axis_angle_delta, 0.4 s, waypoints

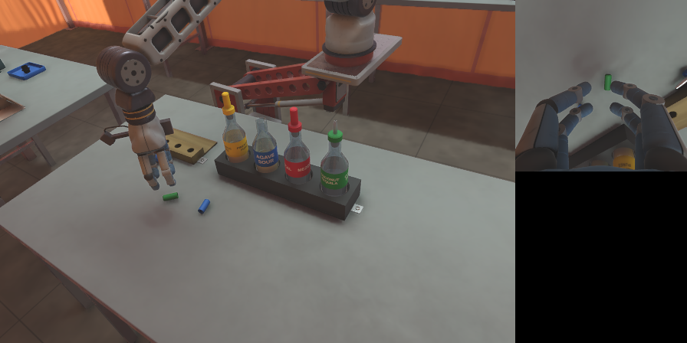R 241 -769 80, 5 -7 -100, -80 60 -8, 26, tips 18 -21 146, 18 21 147, -18 21 146, -18 -21 146. Base. Camera 826 -1050 582, -53 53 -66, 77 62 -13

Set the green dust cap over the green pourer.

position: -2.3 -1.3 -3.1; rotation: 0.68 0.42 -0.59 6.1; index: 0.0 0.0 0.0; middle: 0.0 0.0 0.0; ring: 0.0 0.0 0.0
base: 0.0 0.0 0.0
